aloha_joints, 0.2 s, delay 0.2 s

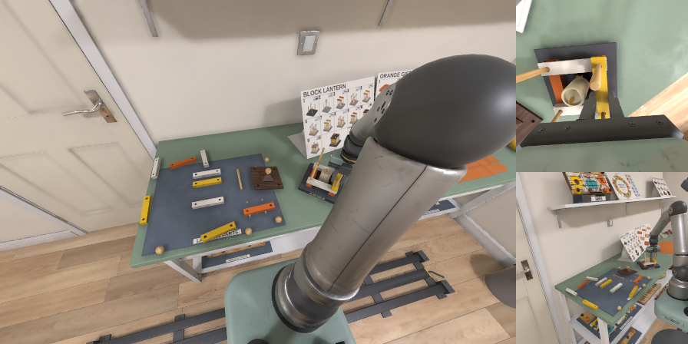R joints 43 10 3 121 -1 49 1, 344 -259 66, 0 0 -100, -65 -76 0, 21. Torso joints 380. Base. Camera 8 133 588, 64 -15 -75, -22 -98 0
[0.751, 0.172, 0.050, 2.117, -0.012, 0.851, 0.019, 0.19, 0.380, 0.000, 0.000, 0.000]

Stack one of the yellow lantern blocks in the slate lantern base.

[0.751, 0.170, 0.051, 2.115, -0.012, 0.854, 0.019, 0.33, 0.380, 0.000, 0.000, 0.000]
